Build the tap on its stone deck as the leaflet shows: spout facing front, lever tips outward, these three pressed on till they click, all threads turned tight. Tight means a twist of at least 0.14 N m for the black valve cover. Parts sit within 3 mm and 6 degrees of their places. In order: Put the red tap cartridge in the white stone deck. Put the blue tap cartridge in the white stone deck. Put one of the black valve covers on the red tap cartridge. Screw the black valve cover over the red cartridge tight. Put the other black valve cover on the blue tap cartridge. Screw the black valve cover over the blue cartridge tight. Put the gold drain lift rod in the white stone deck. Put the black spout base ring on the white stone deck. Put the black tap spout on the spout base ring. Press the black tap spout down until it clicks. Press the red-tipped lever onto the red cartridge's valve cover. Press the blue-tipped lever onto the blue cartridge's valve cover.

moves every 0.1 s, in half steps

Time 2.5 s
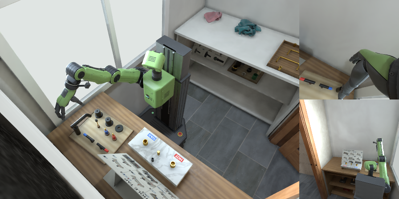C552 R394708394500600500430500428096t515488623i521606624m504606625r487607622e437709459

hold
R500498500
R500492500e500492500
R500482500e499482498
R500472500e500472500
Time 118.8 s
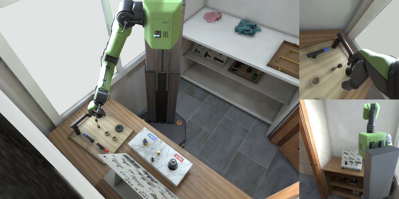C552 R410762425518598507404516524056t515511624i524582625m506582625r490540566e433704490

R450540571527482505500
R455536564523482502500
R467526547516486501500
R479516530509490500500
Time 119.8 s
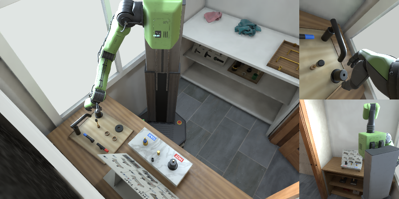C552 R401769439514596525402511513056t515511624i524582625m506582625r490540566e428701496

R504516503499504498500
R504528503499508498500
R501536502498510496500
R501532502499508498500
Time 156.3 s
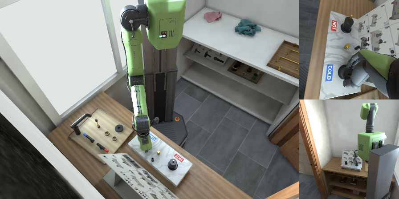C552 R485762376487586550514551415040t513517624i524572625m505571625r490543557e476708443

R490500500499612496500
R490500502501612496500
R491500504503612495500
R493500506503612495500
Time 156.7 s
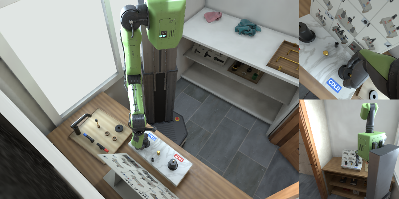C552 R484762376531585541448552432040t513517624i523572625m505572625r490543557e471709446

R496500509503610497500
R498502511505610497500
R501502512505610497500
R504500511506608499500
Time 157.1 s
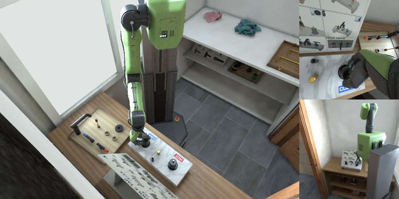C552 R484762377553584505416554494040t514516624i523572625m505571625r490543557e470710450

R508500509504594499500
R509500506504576499500
R509500504504544499500t509527494i499489498r500500499
hold
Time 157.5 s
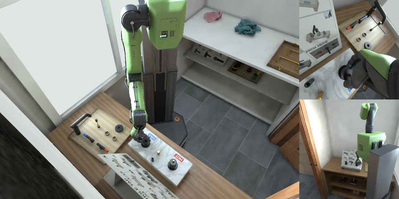C552 R484762377550585483422553532040t511516624i524570625m505572625r490543556e472710451

hold
R509502504500524498500t510528494i498491498m500487496
R509502506500546498500
R511502506502554500500
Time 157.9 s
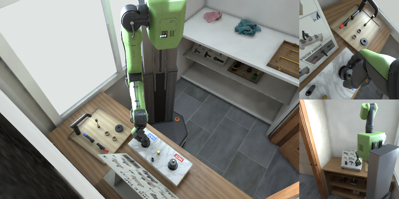C552 R484762378545585472430553548040t512516625i524569625m506572625r490543556e472711452

R513502505502552500500
R513502505502534498500t512528493
R513502505t507528492i499493498
Rt501526493m500486495
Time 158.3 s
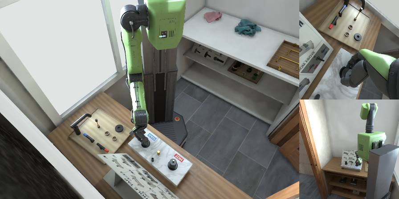C552 R483762377538585465441552562036t522520624i523567625m506573625r490543556e474711452

Rt497524494m500485495
Rt497518496i499495499m500488497
R513502505t499506499i499498500m500496499
Rt500499500i500501500m500501500
Rt500498500i500502500m499502500
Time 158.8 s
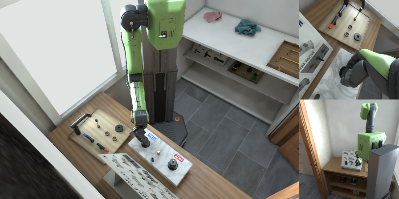C552 R484762377538585465441552562038t523519624i524569625m506573625r490543556e474710451

Rt500497500i500502500m499503500
Rt499496500i499503500m500504500
Rt496490500i499513500m500509500r500498504
Rt494493500i499515500m501508500r500497506
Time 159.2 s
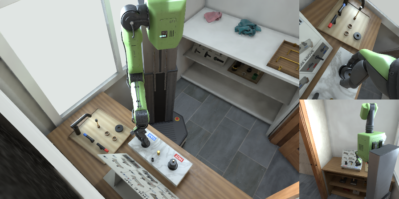C552 R485762378539585464442553562050t522513624i524576625m506579625r490542557e474711452

Rr500498508
Rt496500500i500509500
Ri501509500r500500504
Ri501509500
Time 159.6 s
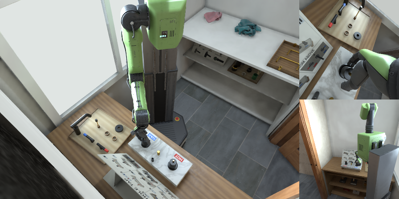C552 R485762378539585464442553562062t516509624i523587625m506584625r490540565e474711452

R500498502i500499500
R500486502i500496500
R500472500i500496500
R500454500498498500500
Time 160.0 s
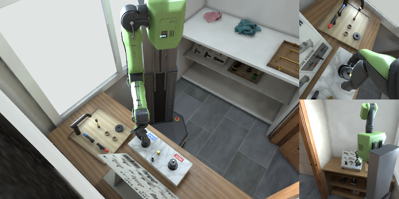C552 R485759378539585464442553562061t515509624i524585625m506584625r490540566e474711452

R498440500496498501500t500504500i500496500m500496500
R491448506494498501500t500512500i500488500m500488500
R480458512488496502500t500512500i500488500m500488500
R458456523481492508500t500506500i500493500m500494500
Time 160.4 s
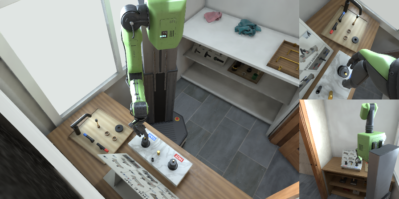C552 R483748379539583460440555557041t515519624i524575625m506574625r490540566e472711454

R440448533476490513500t500505499m500498499r500500499
R427446542477486517500t499501500i500497500m500497500r500500501
R419452544480482523500t499503500
R413470543492482528500t500507499i500496499m500496499r500500499
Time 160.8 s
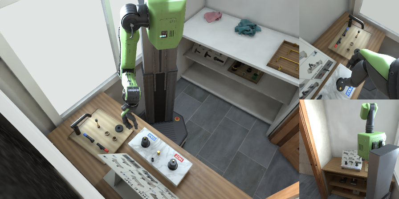C552 R467737387533580451427555541034t515522624i524571625m506570625r490540566e457711467

R411488543502482530500t500501500i500499500m500499500r500500499
R411504541511484530500t501506499i500496500m500497500
R411516541516486529500t500498501i500501501m500501501r500500501
R413520541520488528500
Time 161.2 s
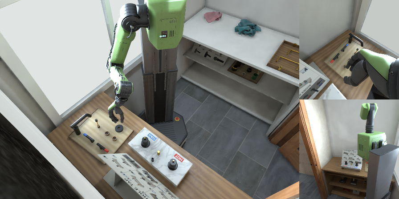C552 R450736396521588458413537534026t515527624i524568625m506568625r490540565e439706476

R413522541524490528500i500502500
R413530541526492525500
R414536539527494523500t500499500
R416544538526494519500
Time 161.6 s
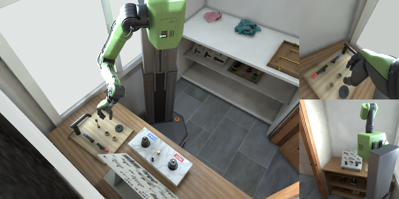C552 R428744407504598478406511531031t515524625i524570625m506569625r490540566e427699479

R418552538524494515500
R425556534521496512500
R437554530516500509500
R456540522511500504500
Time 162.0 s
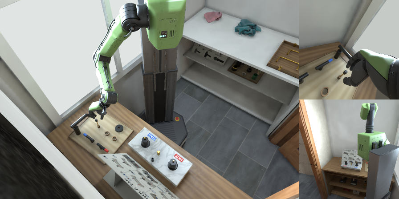C552 R411756415495600494404497529031t515524624i524570625m506569625r490540566e422695481

R474526514507500503500
hold
R498502500
hold
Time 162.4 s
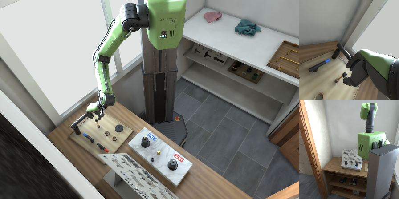C552 R408760416494600497404495529031t515524624i524570625m506569625r490540566e422695481

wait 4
R502498500
hold
hold
hold
R500506500500502500500
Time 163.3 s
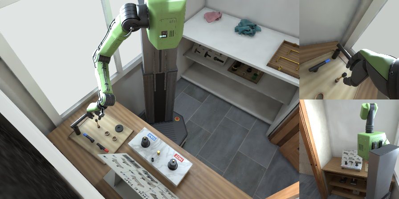C552 R408759416494600497404495529031t515524624i524570625m506569625r490540566e422695481

R498514500502504500500
R498524498502508498500
R498530498502510498500
R498526500500506498500
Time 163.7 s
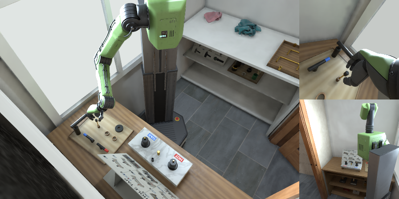C552 R407764416496600499406497534031t515524624i524570625m506569625r490540566e424697479

R500518500500504498500t500505500i500496500m500496500
R500508502t500506500i500495500m500495500
R500502500i500495500m500495500
Rt500505500i500495500m500495500
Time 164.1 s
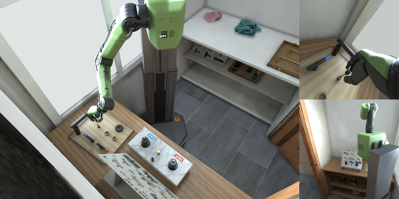C552 R407767416497600499407497536021t515529625i524565625m506565625r490540566e426698479

Rt500504500i500495500m500495500
Rt500505500i500495500m500495500
Rt500505500i500495500m500495500
Rt500505500i500495500m500495500
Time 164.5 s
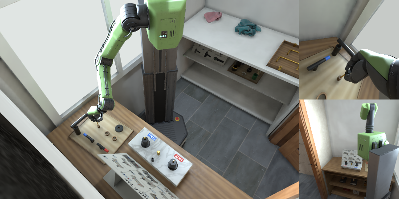C552 R407767416497600499407497536010t515534625i524559626m506559626r490540566e426698479

Rt500501500i500499500m500499500
Rt500506498i499497499m500498499r500500499
Rt501512496i499495498m500496497r500500497
Rt502516494i498493497m499493496
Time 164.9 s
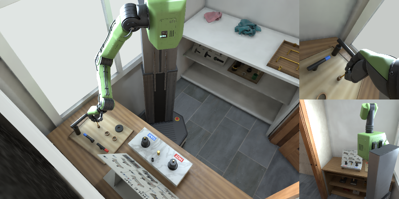C552 R407767416497600499407497536008t515536625i524558626m507558625r490540565e426698479

R500498500t502514495r500500497
R502488500500498502500t501514495i498492497m499493497r500500497
R502474500500494502500i499491497r500500497
R502458500499490504500r500500497
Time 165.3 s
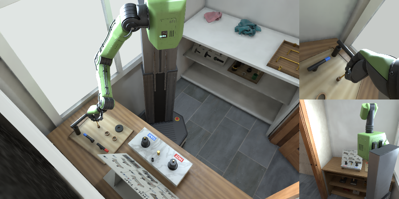C552 R407764416496600499406496534006t515537624i524558625m505557625r490540561e424697479

R502448500501488506500
R509454494503484503500r500501497
R521466485505480497500
R537468472507468492500
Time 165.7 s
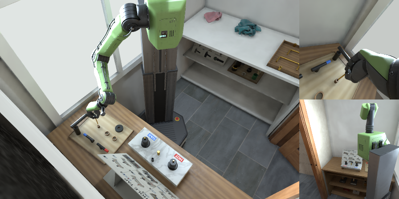C552 R409754415494600500403495522005t515537624i525558625m505556624r490541557e421694480

R552464458508456488500r500501499
R561470452505448487500
R567478449499444486500
R569482449495442487500i497491497m501495498r500501499
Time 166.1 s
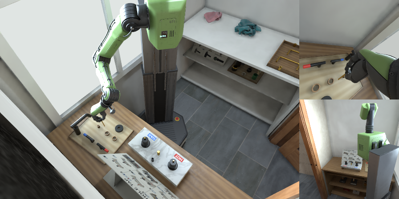C552 R422748405503600503401504484005t515537624i525558625m505556624r490542557e422696479

R571484448494442489500
R571486448492444490500
R575484447490444492500
R578484445489444494500
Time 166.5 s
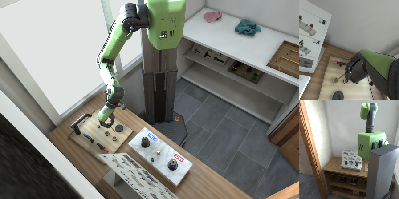C552 R438744393510599500418508443006t515537624i524559626m506556625r490543556e428700478

R582486442489446496500
R583488439489450498500
R585488439492454500500
R585490439494456501500
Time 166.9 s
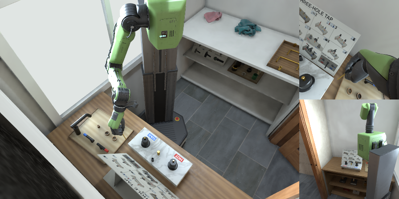C552 R456741380512599497446504416006t515537624i524559626m506556625r490543556e442707472

R585494439494458501500
R587494439497458503500
R587496439499458506500
R587496437502456508500
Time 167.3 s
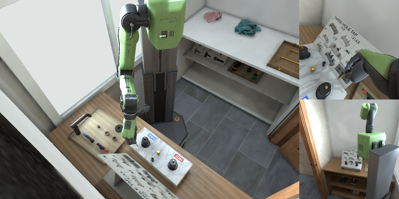C552 R475740366510600499475501403006t515537624i524559626m506556625r490543556e460711460

R585498439502456510500
R580498444498458511500
R570498453496462509500
R550498467497472507500
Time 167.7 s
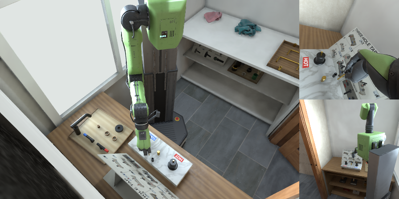C552 R490740355503600501504501400006t515537624i524559626m506556625r490543556e475709447

R531498481499482504500
R515498493
hold
hold
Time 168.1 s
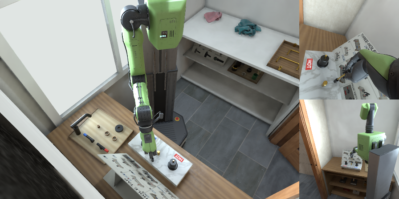C552 R495739351500600500515500401006t515537624i524559626m506556625r490543556e478708444

R500500500
R500502500498498500500
R501504504492494502500
R502508508487492505500t501512496i498489496
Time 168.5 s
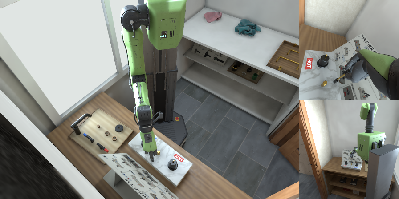C552 R496740351499600496518497402006t515537624i524559626m506556625r490543556e478709446

R499512506489494504500
R499518504494496501500
R500526500
R502534500
